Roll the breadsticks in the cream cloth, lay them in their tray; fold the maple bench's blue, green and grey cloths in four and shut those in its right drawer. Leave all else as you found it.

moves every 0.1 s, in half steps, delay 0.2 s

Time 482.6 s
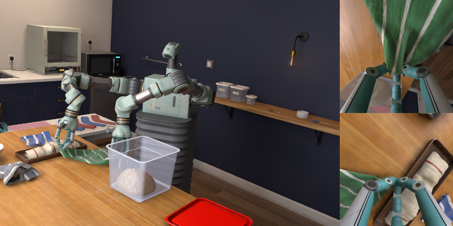C514 R385653641481596481418495557000t500491646i504501643m494506645e375584718 L456655628502596473506527596003t500511645i508496644m492497644e517565652

L504516501t500507500i505496500m495496500e495526491
Lt500520501i518489502m482489502e497526490
Lt500524502i522486503m478486503
L502500501500500500500m482489502
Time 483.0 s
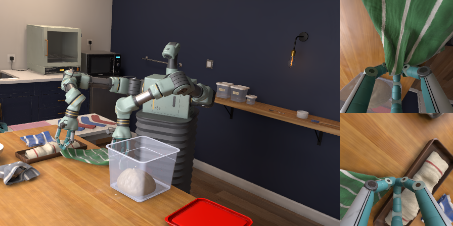C514 R385653641481596481418495557000t500491646i504501643m494506645e375584718 L456657628502596473506527596016t500518645i513493644m487493645e517567652

R504496501
L503498503i504498500
L503498503
hold
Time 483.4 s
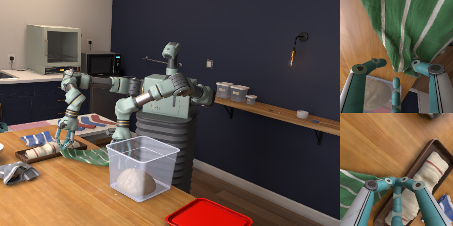C514 R385653641481596481418495557000t500491646i504501643m494506645e375584718 L456657628502596473506526596054t500535647i530482647m470482647e517567651

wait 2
R500498500 L503484503499498502500t500502500i502499500m498499500
R499498497 L502470505500496504500t500504500i503498500m497498500
R498498495 L503452508502494507500
R498498493 L504440510503492508500t500503500i503498500m497498500
R498498493 L506434511503490510500t500502500i503499500
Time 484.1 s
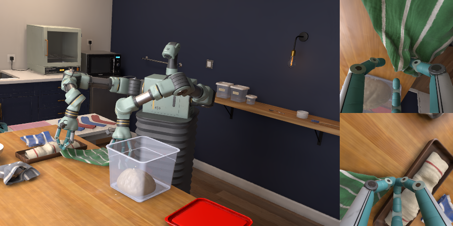C514 R385653640481596481418495557000t500491646i504501643m494506645e375584718 L456655628501596473505527596060t500538647i533481647m467481647e519565651

R497498492 L504434512503488510500t500503500i504498500m497498500
L503444514502486512500t500503500
R497498497 L503456519504484512500m497499500
L504472523504482512500m498499500
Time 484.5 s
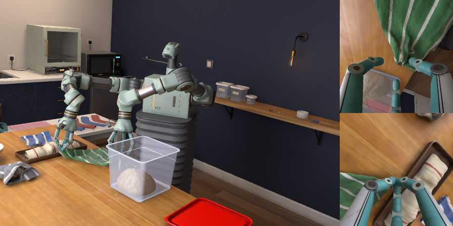C514 R384654639481596481418495557000t500491646i504501643m494506645e375585717 L456645630498597475498525597067t500541647i536479647m465479647e522559652

L505486530503480514500t500501500
L505496541502476516500
L503498551502474518500t500501500i501499500
L504500562503470520500t500501500
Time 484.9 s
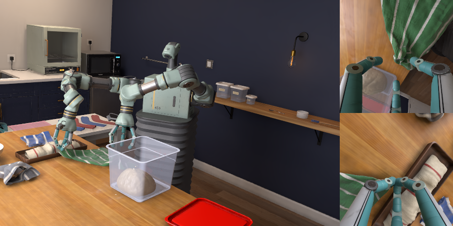C514 R383654638481596481418495557000t500491646i504501643m494506645e375585717 L456641633493597476486523596070t500543647i537479647m463478647e526556652

L500502571502468522500t500501500i501499500m499499500
L498504577504464523500
L497504578504462523500t500501500i501499500m499499500
L492504579504462523500
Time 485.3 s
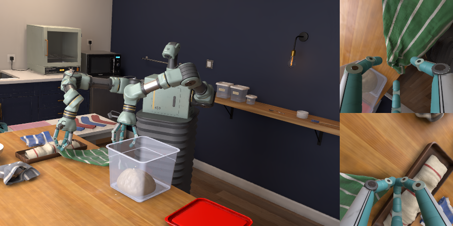C514 R383654638481596481418495557000t500491646i504501643m494506645e375585717 L456642643487596475468520593072t500544647i538478647m462478647e527554652

L489504575504462523500t500501500m499500500
L486506572504462523500t500501500i501500500
L483506564506462524500
L476510559506462524500
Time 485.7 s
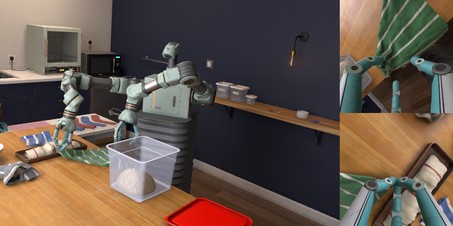C514 R383654638481596481418495557000t500491646i504501643m494506645e375585717 L453643655480594473447513584073t500545647i539477647m461478647e524553654

L472516555506464522500
L468522554506462522500
L465530555506462524500
L463536556506460524500
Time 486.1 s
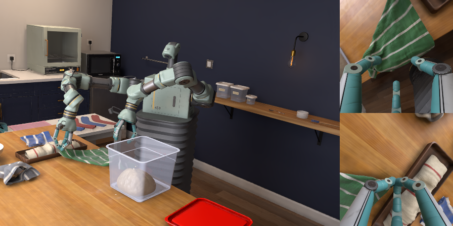C514 R383654638481596481418495557000t500491646i504501643m494506645e375585717 L449645664474592471430503571074t500545647i539478647m461478647e518556656

L461540555507460524500
L461542555507462524500
L462542552507464524500m499499500
L466540547508468523500
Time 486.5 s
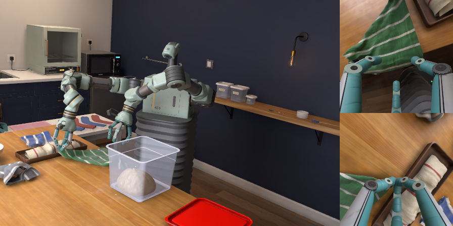C514 R383654638481596481418495557000t500491646i504501643m494506645e375585717 L442651672470589467417492554074t500545647i539478647m461478647e509563659

L470538544507470520500
L475530535507476516500
L480524529506480513500
hold
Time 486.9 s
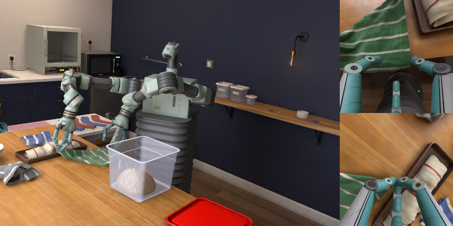C514 R383654638481596481418495557000t500491646i504501643m494506645e375585716 L436658680465587465410479538075t500545647i539478647m460477646e501571662

hold
L502500505499498502500
hold
hold
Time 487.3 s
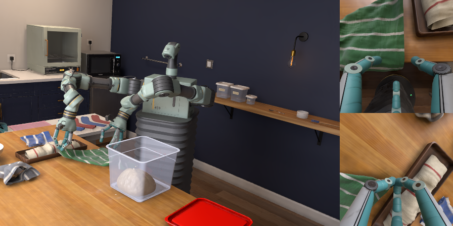C514 R383654638481596481418495557000t500491646i504501643m494506645e375585716 L434660682464586464409474531075t500545647i539478647m460477646e499573663

hold
L499504497t500503500i503498500m498499500
L496512494499500502500t500504500i504498500m497498500
L495520491t500505500i505497500m496498500
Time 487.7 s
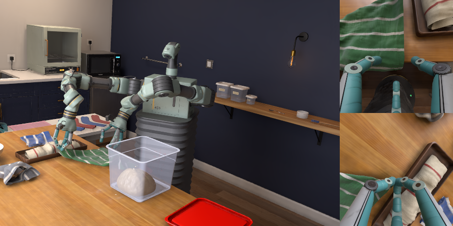C514 R383654638481596481418495557000t500491646i504501643m494506645e375585716 L434660682464586464409474531076t500546647i540477647m460477646e499573663

L493522491497500503500i503498500
L493522491t500505500i504498500m496498500
L493522491497500503500i503498500m496498500
L495522491t500505500i504497500m495497500
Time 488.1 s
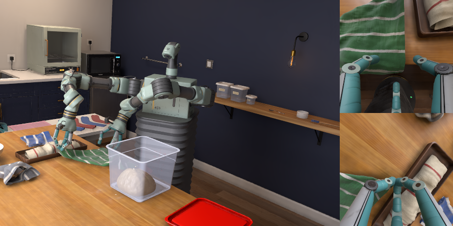C514 R383654638481596481418495557000t500491646i504501643m494506645e375585716 L432664681463585463409474532086t500551647i544475647m456475647e498576663

L493520491499500504500i503498500
L492514488
L490506487
L488500487
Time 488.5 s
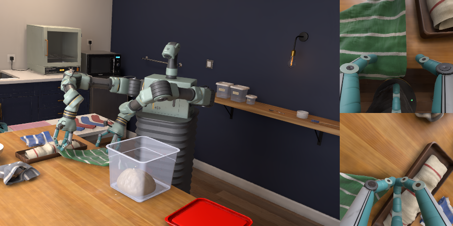C514 R383654638481596481418495557000t500491646i504501643m494506645e375585716 L431668679462584462409473532095t500556647i548472647m452472647e497580662

L487496484
L487496484
L486498486
L484498485
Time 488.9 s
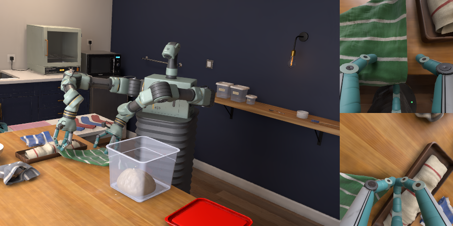C514 R383654638481596481418495557000t500491646i504501643m494506645e375585716 L428668676461584462409473532096t500556647i548472647m451472647e498580662

L486498486
L486498486
L488498487
L491496490
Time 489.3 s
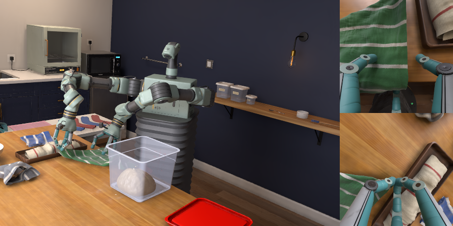C514 R383654638481596481418495557000t500491646i504501643m494506645e375585716 L426668673461584462409473532096t500556647i548472647m451472647e497581662

hold
hold
hold
hold
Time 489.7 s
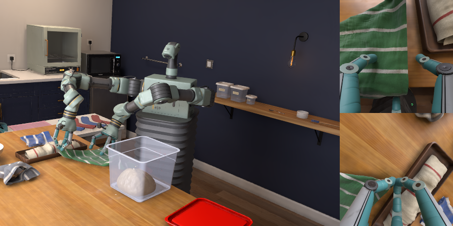C514 R383654638481596481418495557000t500491646i504501643m494506645e375585716 L424668672461584462409473532096t500556647i548472647m451472647e497582662

hold
L503496503t500499500m501500500
L505494504501500498500t500495500i495503500m505503500
L507492505t500496500i497502500m503502500
L507490505t500496500i496503500m504503500
L507490505501500498500t500496500i496502500m500500501
L506490507t500497500i496503500m505502500
L506490507503500499500t500492499i490506499m511506499
